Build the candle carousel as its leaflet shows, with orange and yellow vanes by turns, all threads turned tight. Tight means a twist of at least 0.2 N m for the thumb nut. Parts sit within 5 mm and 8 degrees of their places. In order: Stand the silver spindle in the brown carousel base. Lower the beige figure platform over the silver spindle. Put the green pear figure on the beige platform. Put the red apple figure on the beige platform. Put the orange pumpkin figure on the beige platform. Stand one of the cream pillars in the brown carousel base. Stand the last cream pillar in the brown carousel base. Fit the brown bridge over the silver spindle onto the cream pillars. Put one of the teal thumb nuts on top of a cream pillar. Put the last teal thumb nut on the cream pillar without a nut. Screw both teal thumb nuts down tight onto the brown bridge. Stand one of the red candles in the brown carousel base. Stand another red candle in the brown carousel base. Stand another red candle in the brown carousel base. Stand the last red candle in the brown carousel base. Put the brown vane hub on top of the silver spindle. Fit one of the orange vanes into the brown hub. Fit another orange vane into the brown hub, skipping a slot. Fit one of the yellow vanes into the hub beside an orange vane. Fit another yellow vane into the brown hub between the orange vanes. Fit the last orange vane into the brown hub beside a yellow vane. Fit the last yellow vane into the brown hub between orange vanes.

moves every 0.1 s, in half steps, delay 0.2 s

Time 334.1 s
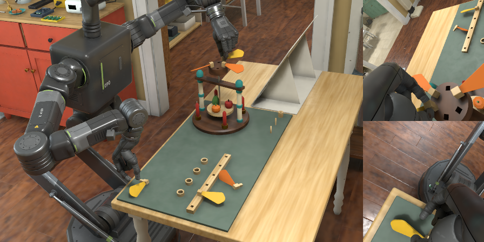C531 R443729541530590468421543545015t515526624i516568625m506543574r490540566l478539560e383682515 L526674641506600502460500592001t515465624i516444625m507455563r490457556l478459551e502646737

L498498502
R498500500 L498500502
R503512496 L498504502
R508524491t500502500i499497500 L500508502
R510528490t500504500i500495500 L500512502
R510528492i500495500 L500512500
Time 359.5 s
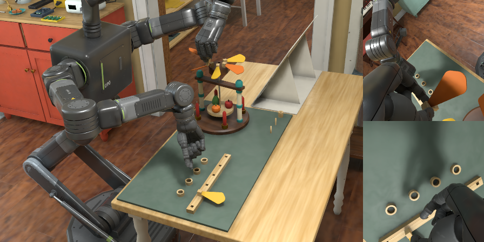C531 R493719537498569428518571568016t515525624i515569626m506544574r490540566l478539559e426661525 L508661613503599510574491567001t515464624i516443625m506455563r490458556l478458551e515650688

R573522471495530513500 L507504569485554505500e503512537
R561524469496522511500 L514504564485550503500e502502533
R543524467497516507500 L523504561485548501500e497494536
R520526469495512505500 L535506564484548499500e494476542
R504516476496506501500 L539512562484548497500e486452550
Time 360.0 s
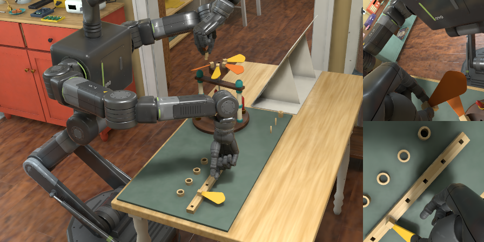C531 R511725530469567432526575561016t515525624i515569626m506544574r490540566l478539559e448667544 L510662630499600492597503523001t515464624i516443625m506455563r490458556l478458551e516654699

R496512489498502502500e506512509 L539526560486544497500e482446552
L533526549488534498500e480456543
L520532534490524498500e493490525
L507528516494514497500e500508512
R498500498
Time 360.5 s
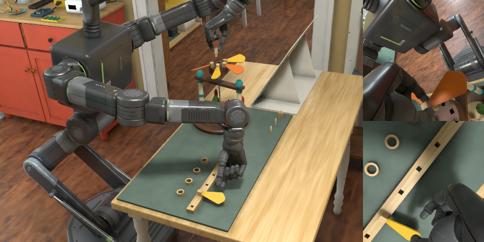C531 R513728526464564433527576559016t515525624i515569626m506544574r490540566l478539559e451668547 L519667644496598481599502488001t515464624i516443625m506455563r490458556l478458551e512644710

hold
L496496499
hold
hold
L498498500
